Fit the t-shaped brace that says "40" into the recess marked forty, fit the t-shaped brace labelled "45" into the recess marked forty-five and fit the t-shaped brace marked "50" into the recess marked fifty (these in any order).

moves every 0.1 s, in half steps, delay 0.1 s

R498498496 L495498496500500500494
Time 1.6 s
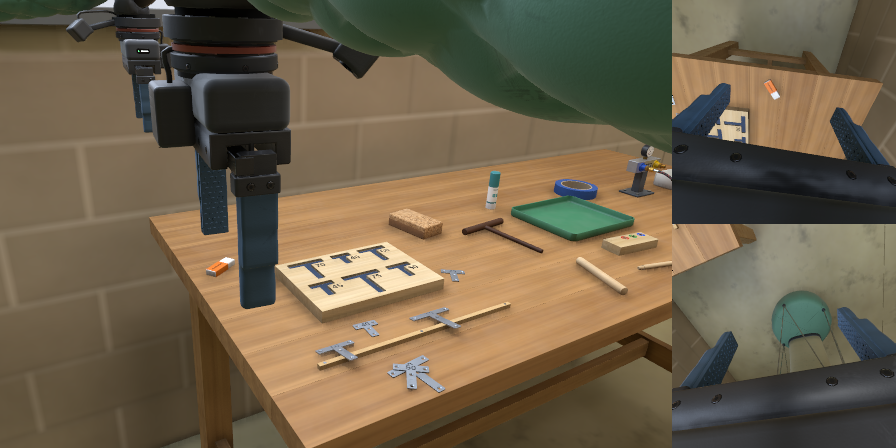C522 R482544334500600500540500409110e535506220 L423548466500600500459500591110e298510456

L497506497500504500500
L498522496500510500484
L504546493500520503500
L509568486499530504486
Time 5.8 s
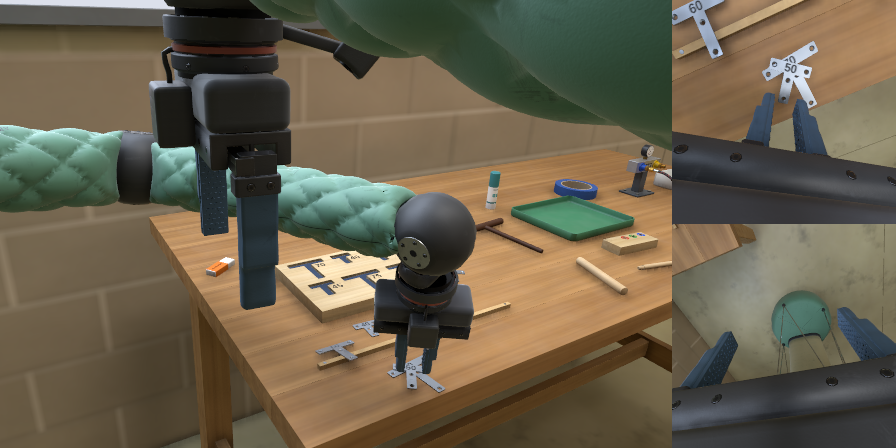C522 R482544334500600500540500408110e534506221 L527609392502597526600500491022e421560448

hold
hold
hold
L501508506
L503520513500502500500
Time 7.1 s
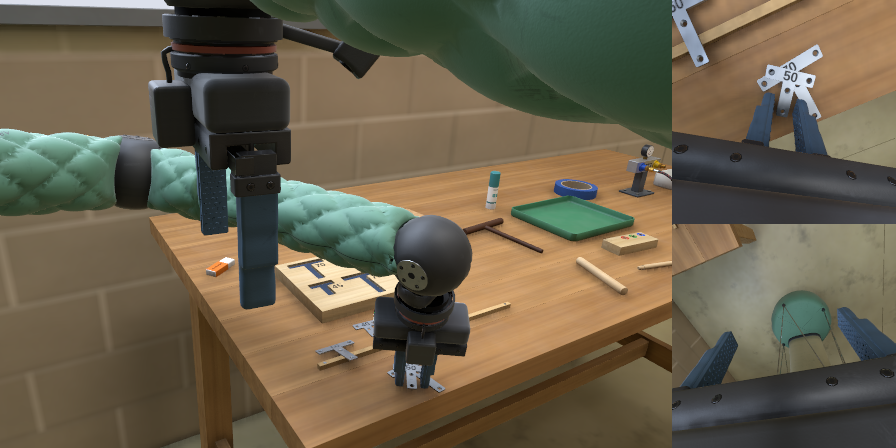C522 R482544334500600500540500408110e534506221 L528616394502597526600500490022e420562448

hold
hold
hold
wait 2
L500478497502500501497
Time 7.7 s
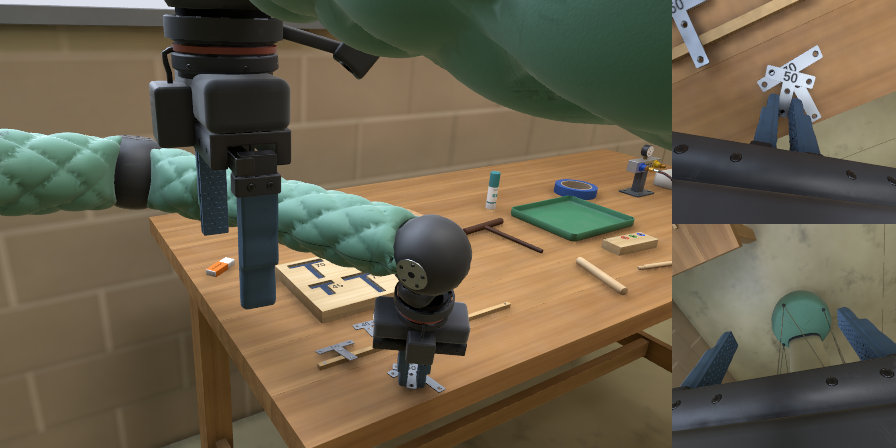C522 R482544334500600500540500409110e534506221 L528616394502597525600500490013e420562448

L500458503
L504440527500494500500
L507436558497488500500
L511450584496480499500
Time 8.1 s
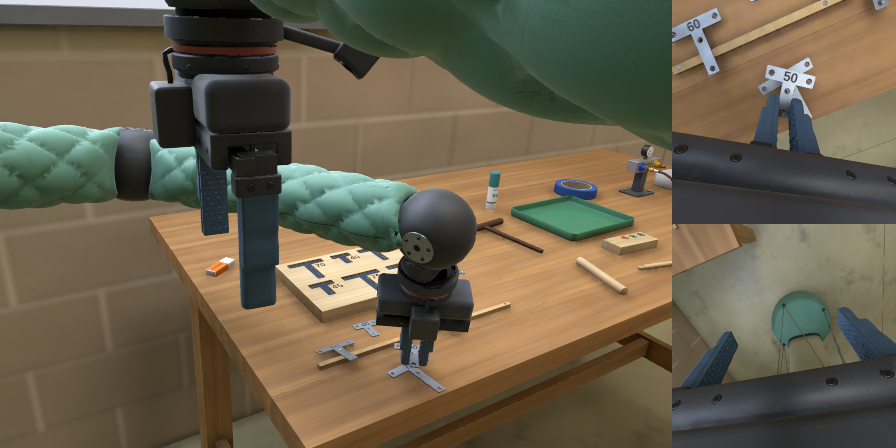C522 R482544334500600500540500409110e534506222 L529608398501597526600501493012e420559449

L513468601496472499500
L514482609496468499500
L514488609494466501500
L515494608494466498500e499498502
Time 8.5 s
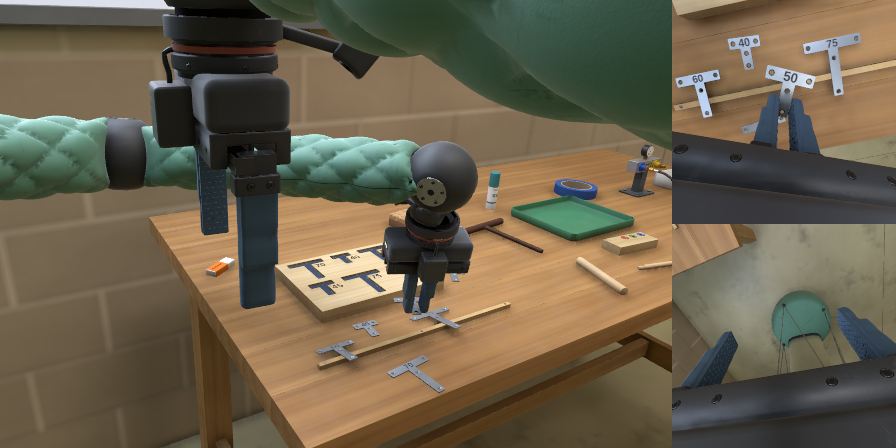C522 R482544334500600500540500408110e534506221 L531602420497598521599501513012e415555452

L515498608494464498500e503496500
L514502609497466497500
L514506607497468497500
L513510595497474497500
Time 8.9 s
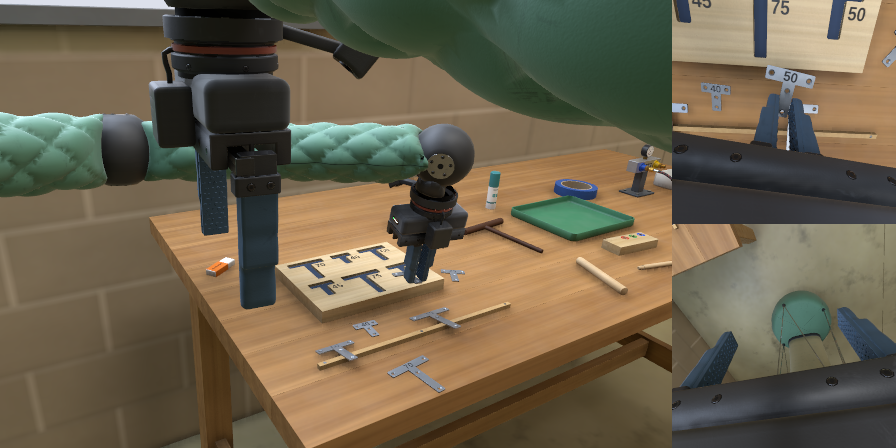C522 R482544334500600500540500409110e534506221 L535603444493599516593501538012e413554453

L512514587497480497500
L509512564500486497500
L506510543501492498500
L503502518501496498500
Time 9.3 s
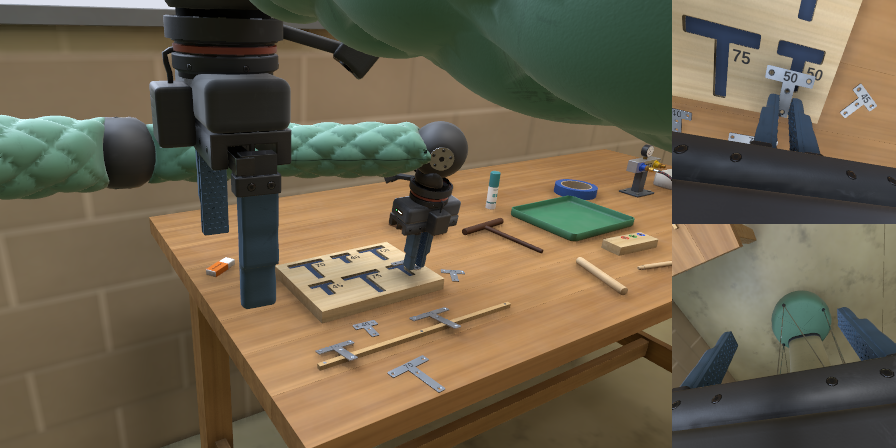C522 R482544334500600500540500409110e534506221 L537606461492599512586501550012e414555453

hold
L498496496
hold
hold
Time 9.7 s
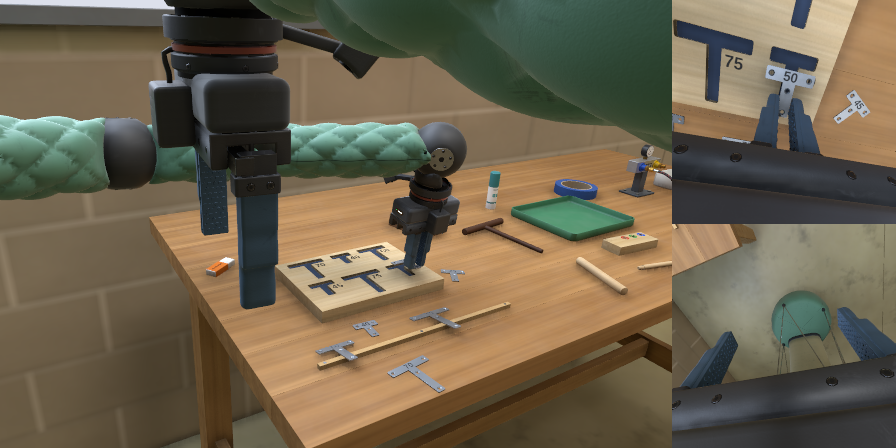C522 R482544334500600500540500408110e534506221 L537607463492599512586500551012e414555453

hold
L494500508
L489504517
L489508517500502500500
L494512511
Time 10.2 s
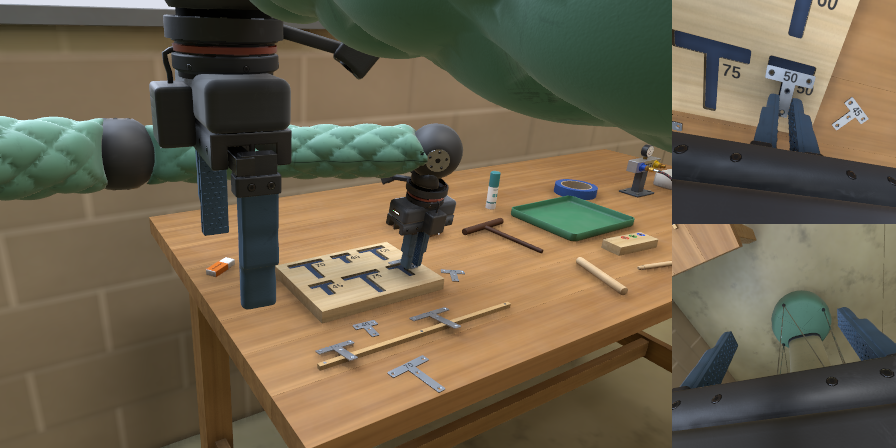C522 R482544334500600500540500408110e534506221 L536608465492599512586500551012e413556453

L497510503
L498506499
L498504496
L498504496e519502490
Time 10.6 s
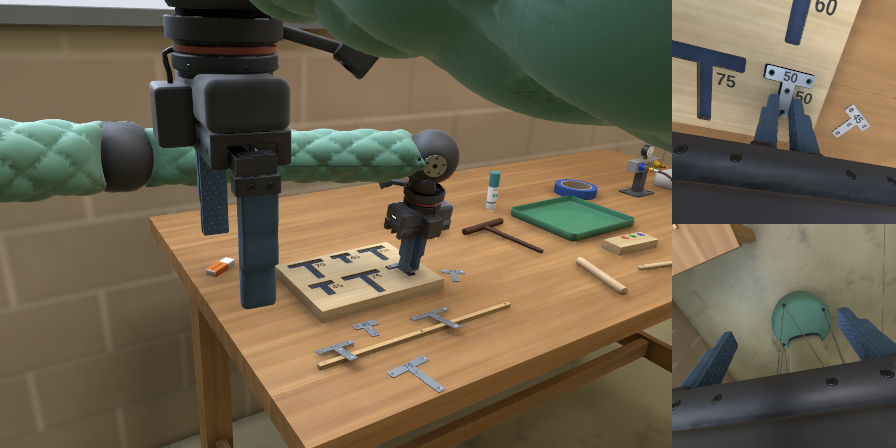C522 R482544334500600500540500409110e534506221 L536611466492599512586500550012e412557453

hold
hold
hold
hold
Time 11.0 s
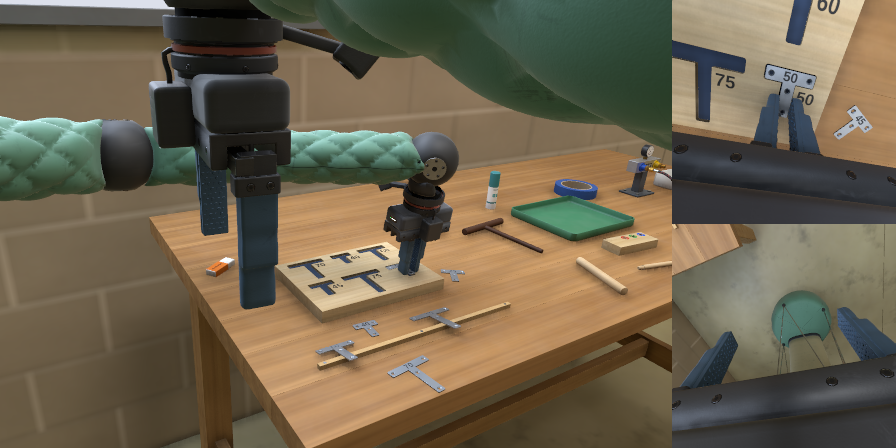C522 R482544334500600500540500409110e534506221 L536611466492599512586500551012e412556453

L498496499500500500503
hold
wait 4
L503478497502504501500
L508462499502510501504
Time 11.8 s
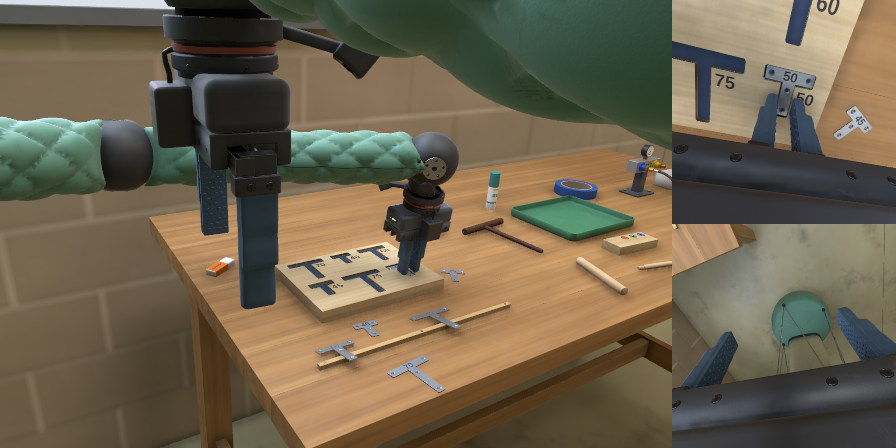C522 R482544334500600500540500408110e534506221 L536611466492599512586500550015e412556453

L523454501504520501500
L536458503506528502507
L547468502507534504500
L552482503509538502500
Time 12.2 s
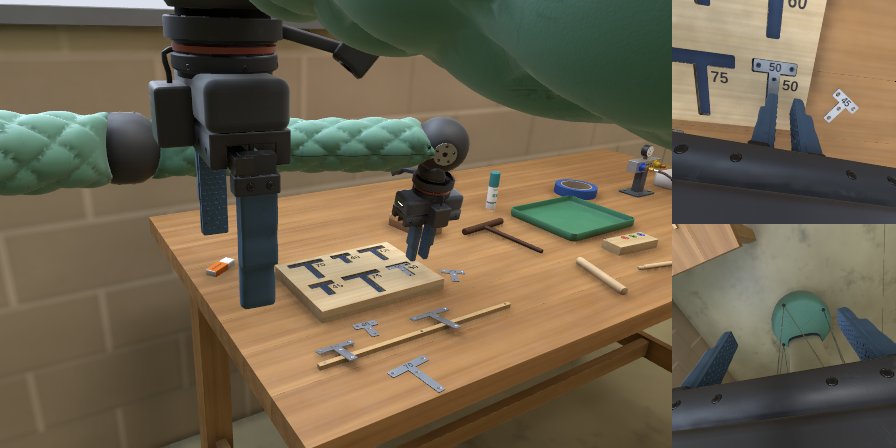C522 R482544334500600500540500408110e534506221 L540604467493599516592501538015e417552452

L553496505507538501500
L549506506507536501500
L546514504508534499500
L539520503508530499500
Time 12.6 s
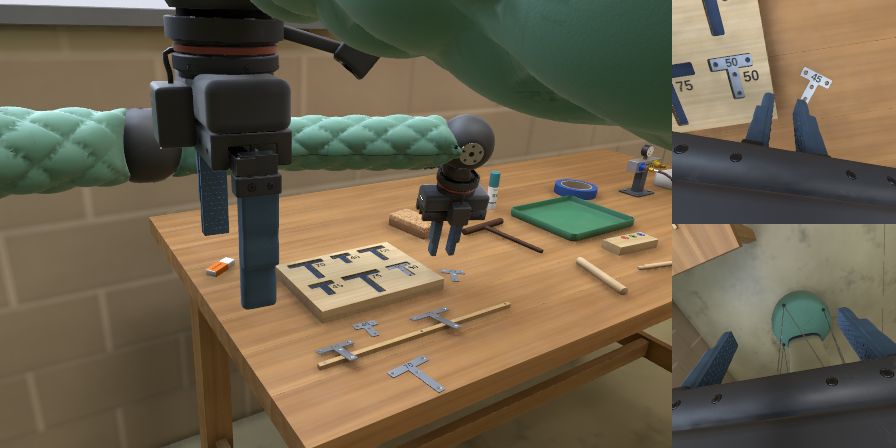C522 R482544334500600500540500409110e534506221 L552603469496598522599501512022e426550446

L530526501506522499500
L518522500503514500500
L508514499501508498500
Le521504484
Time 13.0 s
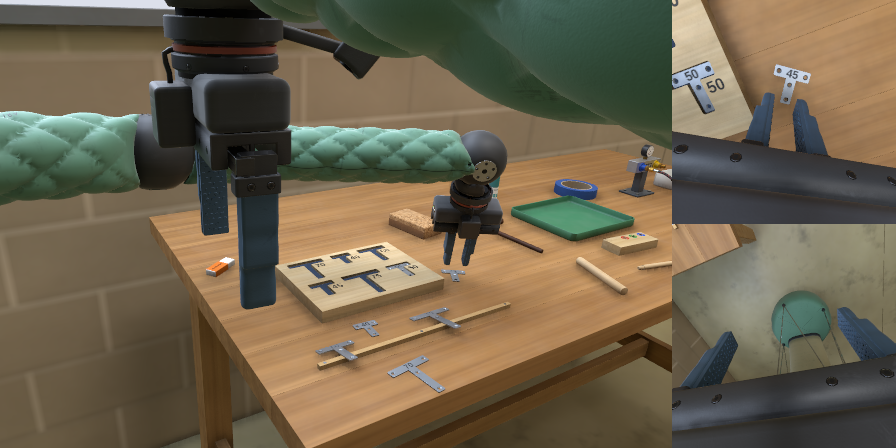C522 R482544334500600500540500408110e534506221 L558609470500597526600501495022e431552443

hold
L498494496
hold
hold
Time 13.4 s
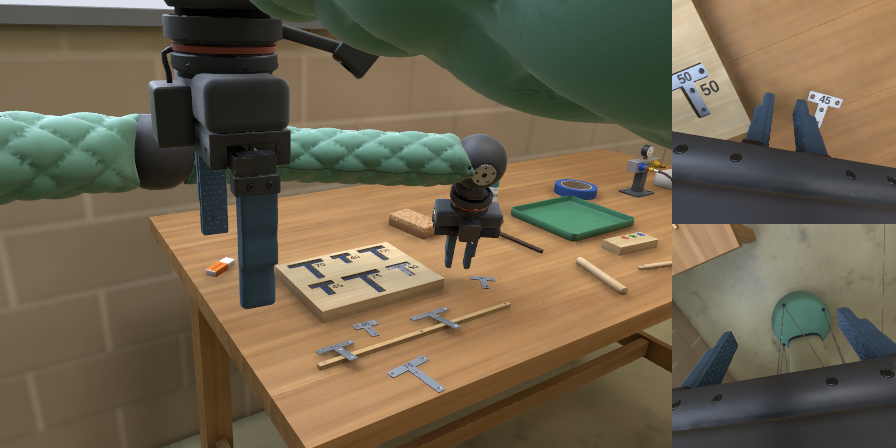C522 R482544334500600500540500408110e534506221 L559610470501597526600500494022e431552443

hold
L512496492500502500500
L528496484
L543496479500504500500
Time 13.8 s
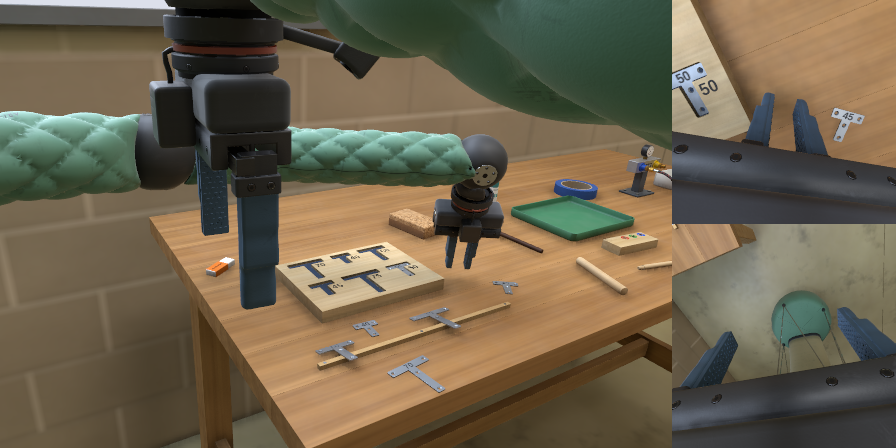C522 R482544334500600500540500408110e534506221 L559610470501597526600500494022e432552442

L550498476501504498500
L554500475501504498500
L553502473503506500500
L551506475
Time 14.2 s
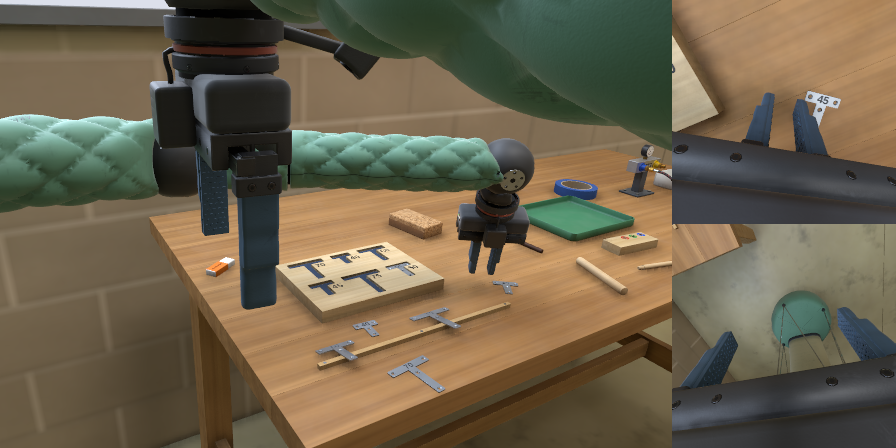C522 R482544334500600500540500409110e534506221 L570610465502597526600500491022e442551434

L546512478500504500500
L530518483
L513522490
L501518496
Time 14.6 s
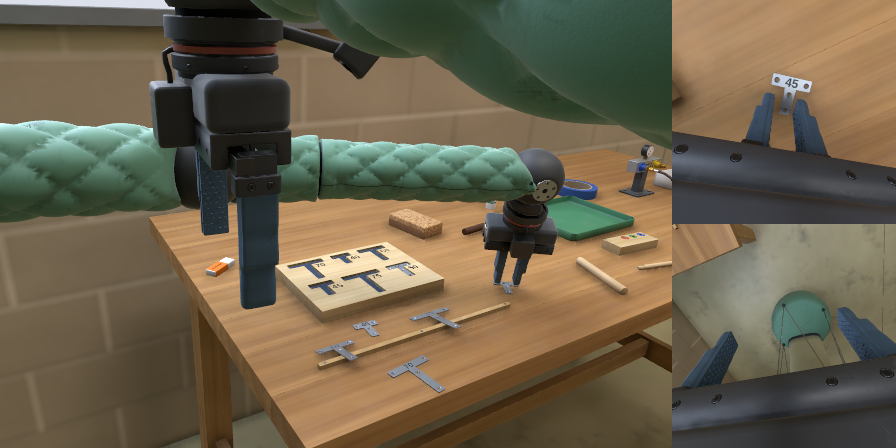C522 R482544334500600500540500409110e534505222 L580614462502597525599501488022e453552423

L498510496
L497502497
hold
hold
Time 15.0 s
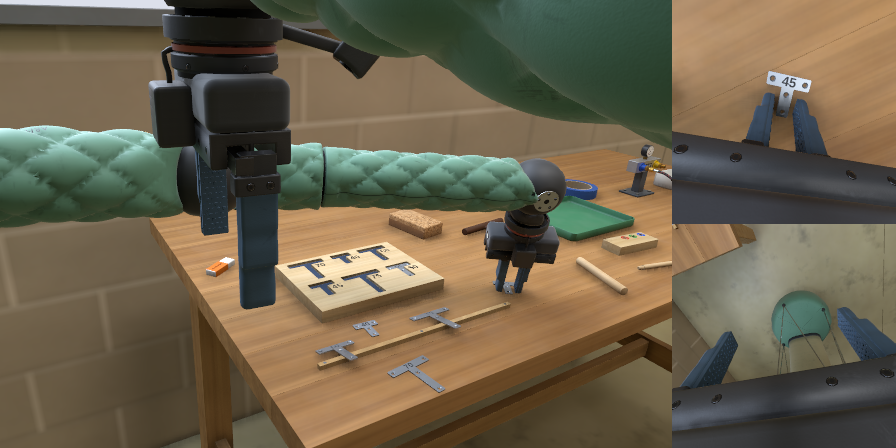C522 R482544334500600500540500408110e534505221 L581617461503597526599500488022e454553422

L498500496500500500488
hold
hold
hold
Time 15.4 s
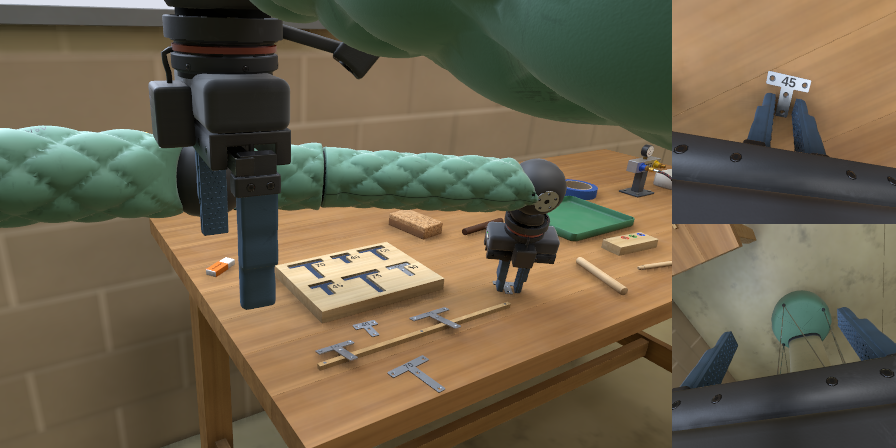C522 R482544334500600500540500408110e534506221 L581617461503597526599500488012e454553421

L495500496500500500497
hold
hold
hold
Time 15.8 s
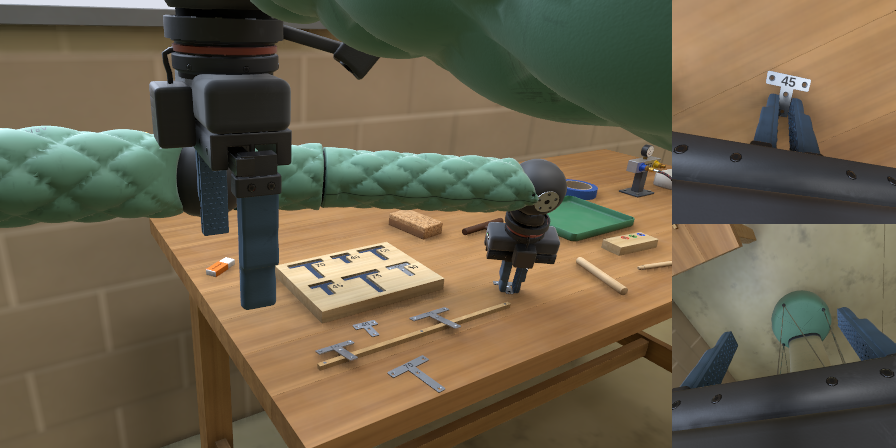C522 R482544334500600500540500408110e534506221 L581617461503596526599500488012e454553422

L495480496
L493460496500498500500
L469440493500494500500e489478514
L439436486498490499500
L409446482497484500500
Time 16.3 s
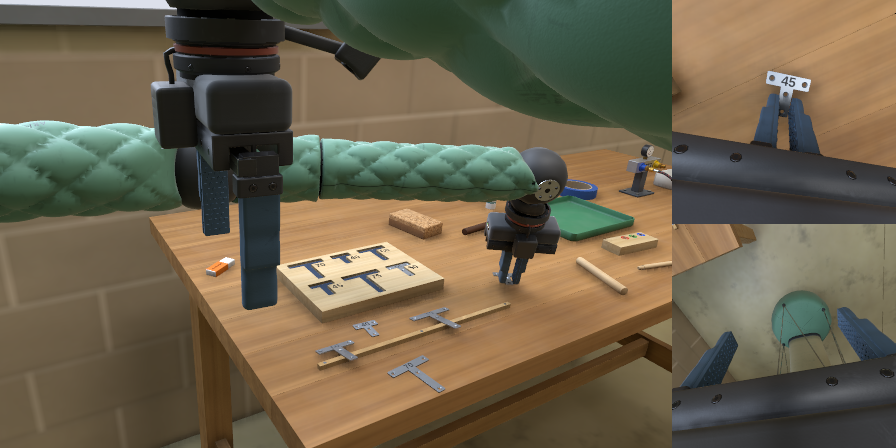C522 R482544334500600500540500409110e534505222 L579611461502596526599500490012e451550426

L394466475494480501500
L387482475494474501500e421512562
L389488474493472502500
L386490472493470502500
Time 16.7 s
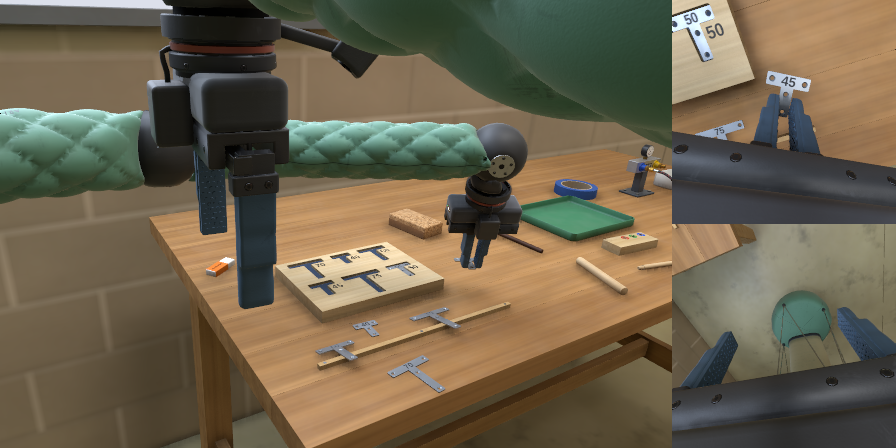C522 R482544334500600500540500408110e534506221 L558603456500597524600499504012e431550443

L388496470492470501500
L383500472493468499500
L385502473493468499500e423518535
L385504473494470501500e419514532
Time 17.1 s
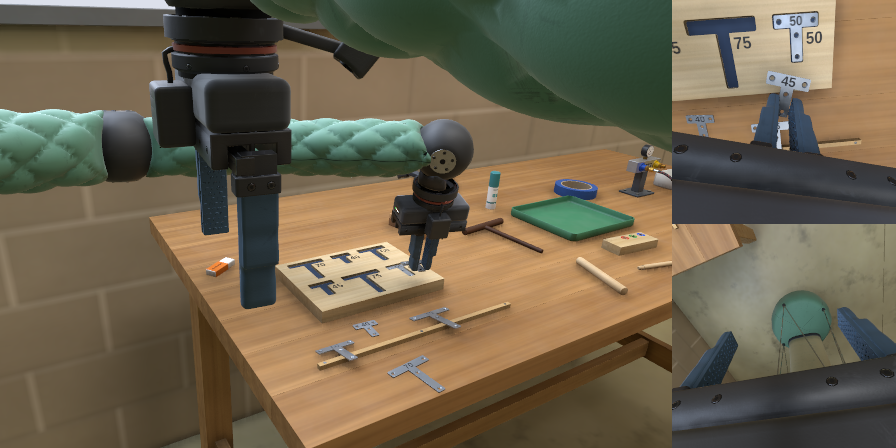C522 R482544334500600500540500409110e534506221 L535602451496598520597499525012e411553455

L386508472494472501500e420516528
L398512473494478501500e427516523
L414512479496484499500
L433512484497488500500
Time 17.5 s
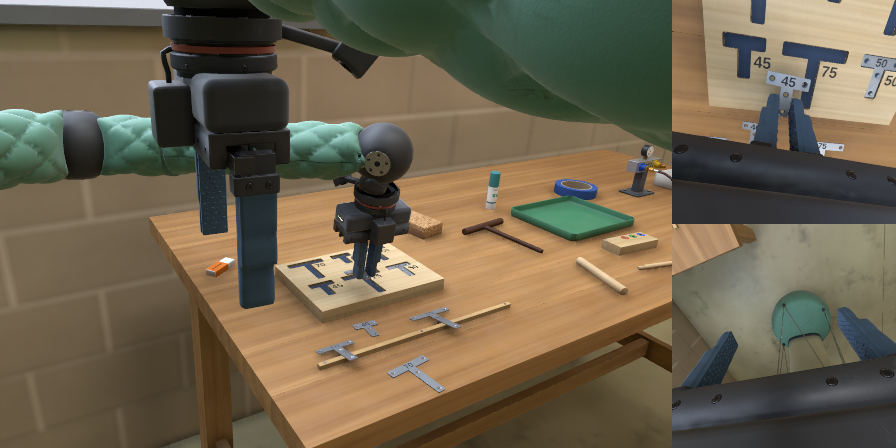C522 R482544334500600500540500408110e534506221 L512604446493599515590499543012e391555462

L452510486499492502500
L475504493499496502500
hold
hold
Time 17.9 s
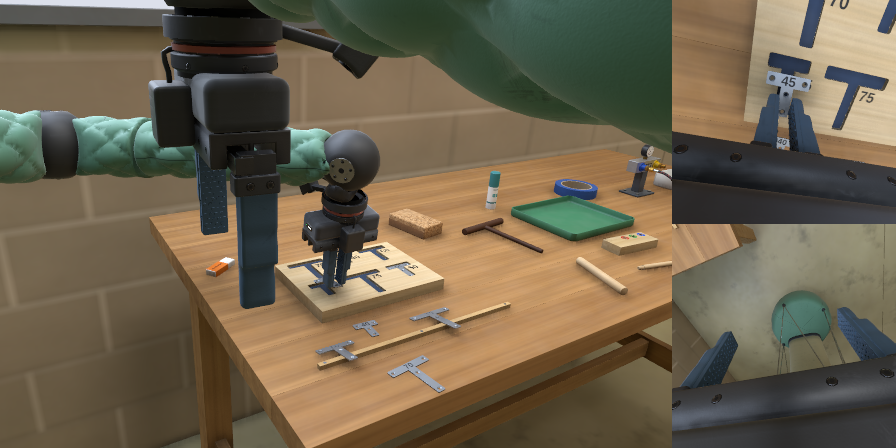C522 R482544334500600500540500409110e534506221 L501607444493599514587499549012e382556464

L498496496
hold
hold
hold
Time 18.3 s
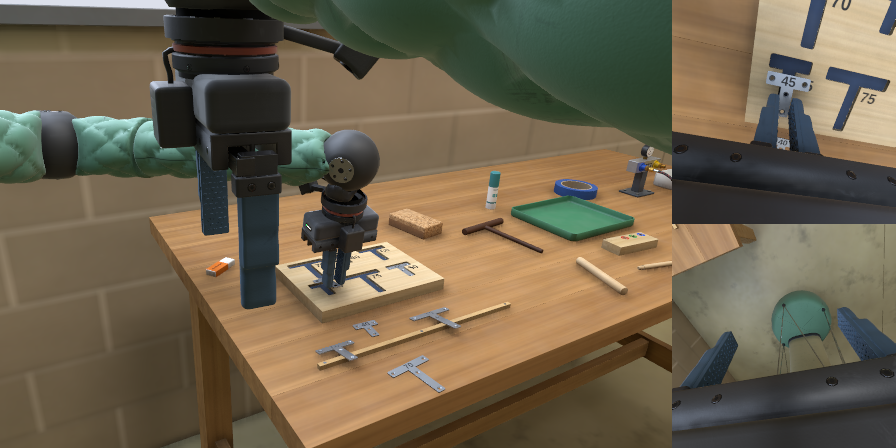C522 R482544334500600500540500409110e534506221 L501607444492599514587500549012e382556464

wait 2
L494500508
L489506517
L489510517
L492512509
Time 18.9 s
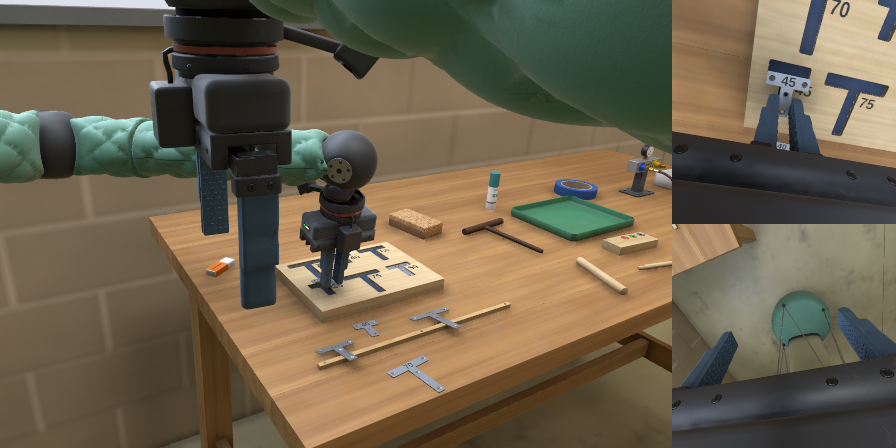C522 R482544334500600500540500408110e534506221 L500608445492599514587500549012e380556464

L497510500
L500506497
L500504497
L498502499
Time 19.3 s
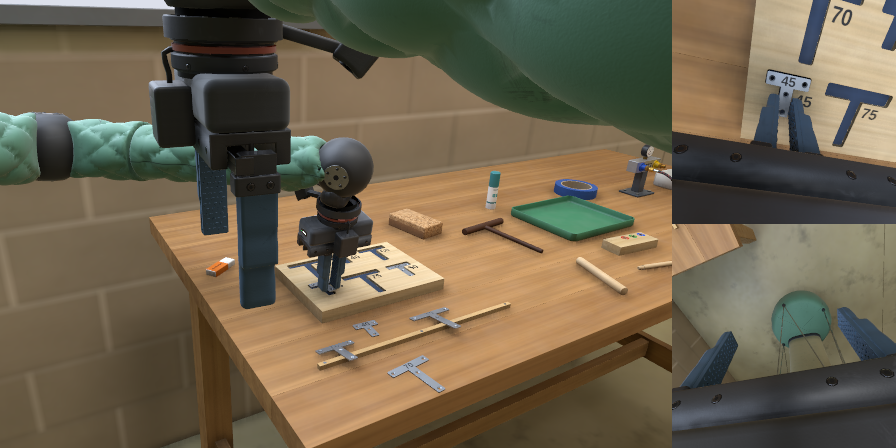C522 R482544334500600500540500409110e534506221 L500610447492599513587500549012e380557465

hold
hold
hold
L498496496500500500503
hold
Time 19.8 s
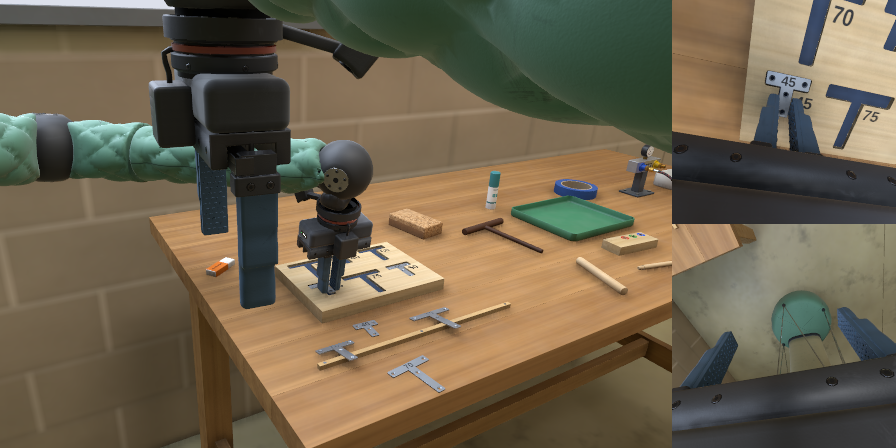C522 R482544334500600500540500409110e534506221 L499611447492599514587500549012e379557465

hold
hold
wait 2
L502480494
L509464486502502501504
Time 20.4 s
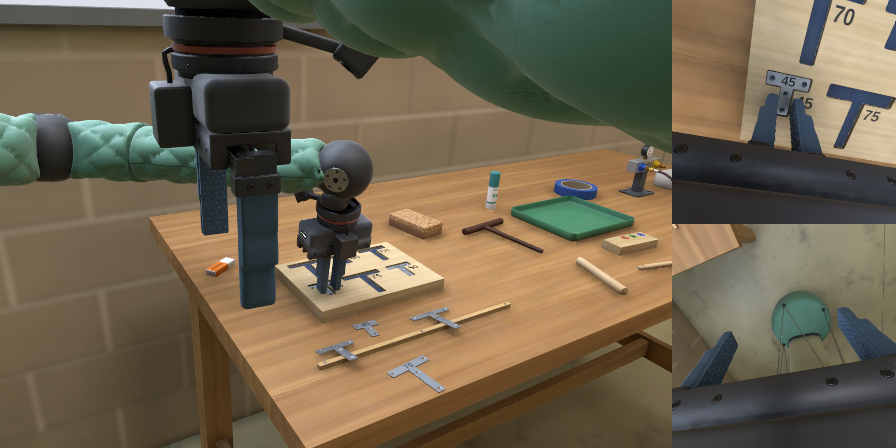C522 R482544334500600500540500409110e534506221 L499611447492599513587500549015e379557465

L523454465504502501500
L538456444506504502507
L549474427509504505500e587498475
L557492420511504506500
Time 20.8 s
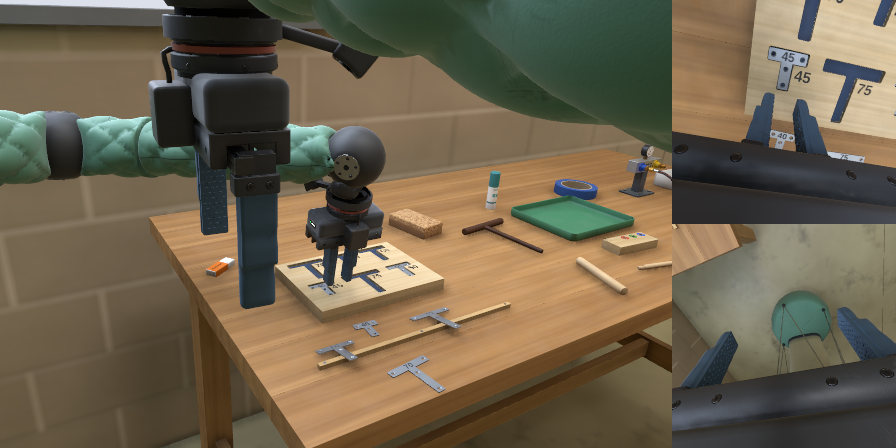C522 R482544334500600500540500408110e534506221 L504604441492598516588500547022e386556463

L552512426509504505500
L542524439507504504500
L524528461
L513526475503502500500
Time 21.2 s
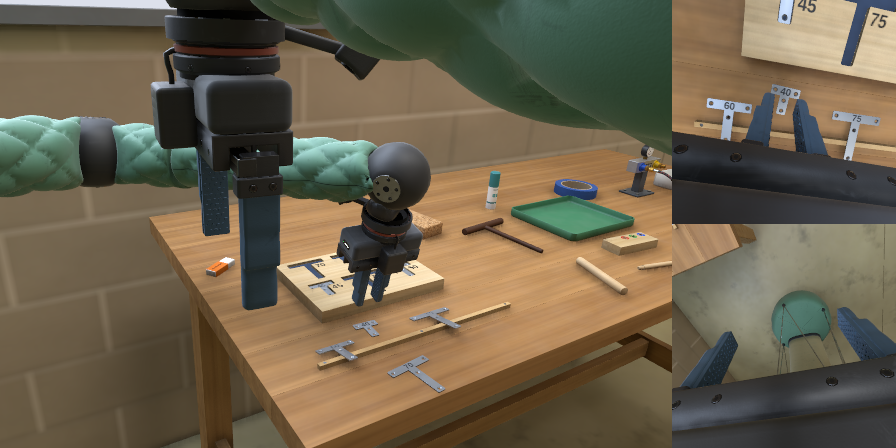C522 R482544334500600500540500409110e534506221 L515606426489597522589500545022e402557458

L504514488
hold
hold
L497508503
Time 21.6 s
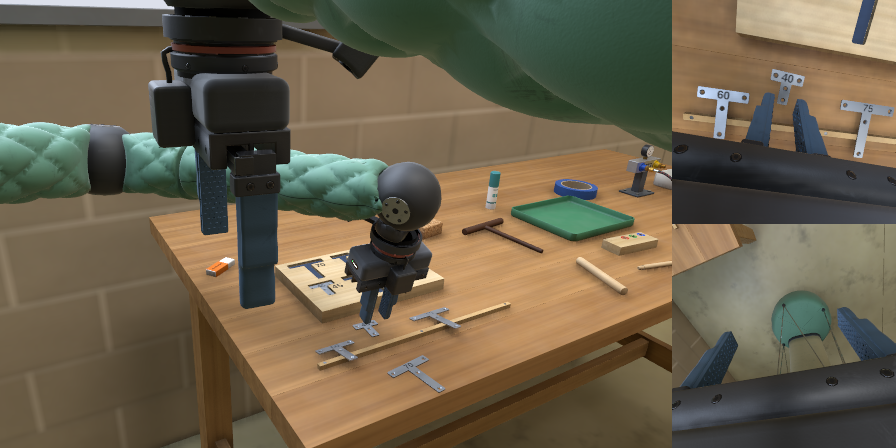C522 R482544334500600500540500408110e534506221 L517610423489597524590500544022e405559456

L495518509499500502500
L494526508
L497524503
L498518499
